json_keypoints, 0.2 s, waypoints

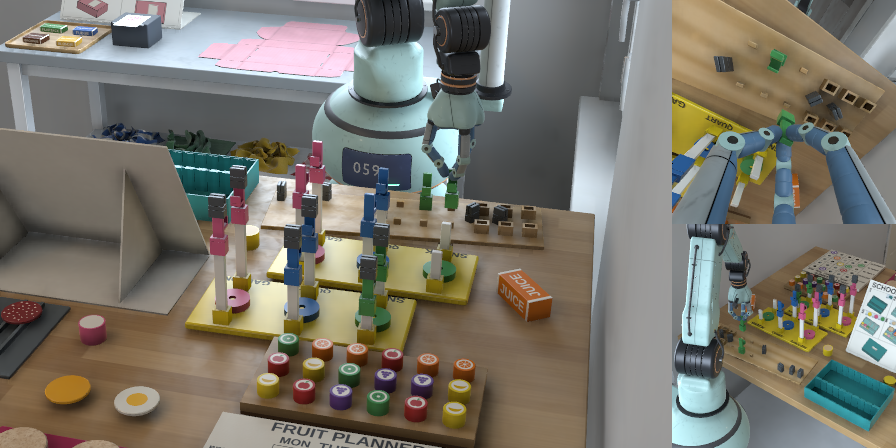R 359 184 122, 0 0 -100, 0 100 0, 6, tips 0 -11 145, 10 5 145, -9 5 145. Base. Camera 1990 338 862, -87 -19 -46, -22 98 1
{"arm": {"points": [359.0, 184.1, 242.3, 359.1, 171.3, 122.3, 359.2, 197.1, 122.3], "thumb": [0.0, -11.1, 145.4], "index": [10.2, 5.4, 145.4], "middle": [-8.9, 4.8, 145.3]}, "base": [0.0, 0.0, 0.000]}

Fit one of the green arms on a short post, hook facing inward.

{"arm": {"points": [373.2, 184.4, 258.3, 371.0, 174.7, 138.3, 375.5, 194.2, 138.3], "thumb": [0.0, -2.8, 141.3], "index": [-1.6, -0.5, 138.6], "middle": [3.0, -1.4, 138.2]}, "base": [-0.1, 0.1, 0.000]}
